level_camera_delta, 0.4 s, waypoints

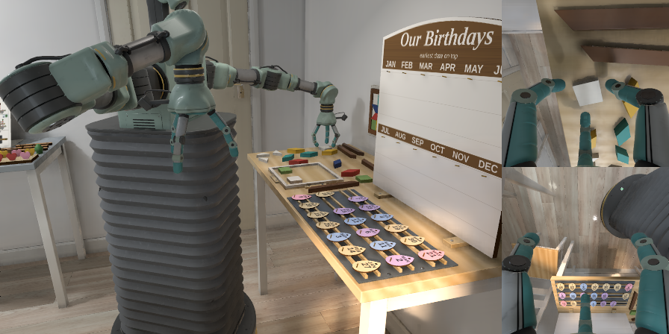R -123 210 743, 0 100 0, 28 0 96, 142, tips 0 -82 147, 71 41 147, -71 41 147. L 336 436 1671, 0 100 0, 67 0 -74, 69, tips 0 42 147, 37 -21 147, -36 -21 147. Base. Camera 468, -1 31 95, 100 4 0

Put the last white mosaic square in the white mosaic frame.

R500500500500500500500 L500509498500500499492t500495500i496502500m505503500 B500500500
